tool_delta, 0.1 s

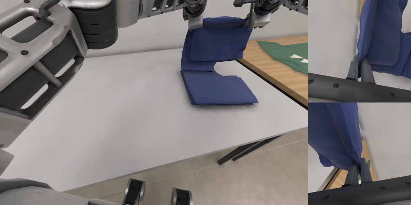R 406 133 596, 27 56 78, -3 -81 59, 8. L 189 135 586, 40 53 74, 2 81 -59, 8. Base. Head 10 48. Camera 1188, 0 74 67, 100 0 0

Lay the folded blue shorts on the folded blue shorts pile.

R500490501498500501498 L499509500502500501498 B500500500
